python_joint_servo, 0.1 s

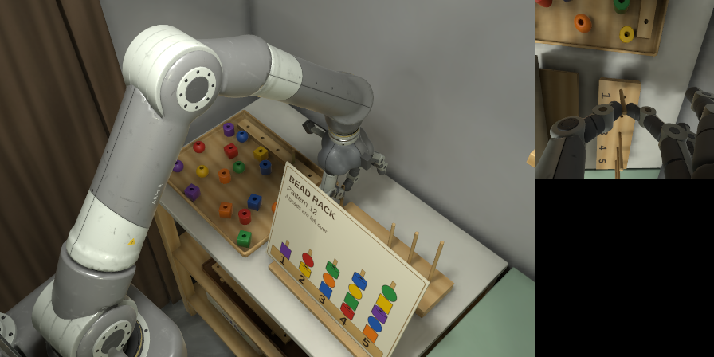R joints -2 34 -9 99 -6 50 -20, 644 -49 138, 8 -1 -100, 100 -6 8, 2, tips 0 -15 175, 30 95 176, 0 10 178, -30 94 176. Torso joints 721. Base. Camera -20 -485 1116, 45 45 -77, 67 -74 -5
arm.servo_j([-0.034, 0.586, -0.155, 1.726, -0.104, 0.881, -0.357])
arm.gripper.move(0.002)
arm.move_thumb(0.000, -0.015, 0.175)
arm.move_index(0.030, 0.095, 0.176)
arm.move_middle(0.000, 0.010, 0.178)
arm.move_ring(-0.030, 0.094, 0.176)
torso.move(0.721)
base.move(0.000, 0.000, 0.000)

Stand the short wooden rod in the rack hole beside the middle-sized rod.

arm.servo_j([0.059, 0.606, -0.163, 1.703, -0.089, 0.886, -0.423])
arm.gripper.move(0.000)
arm.move_thumb(0.000, -0.007, 0.172)
arm.move_index(0.030, 0.095, 0.175)
arm.move_middle(0.000, -0.004, 0.172)
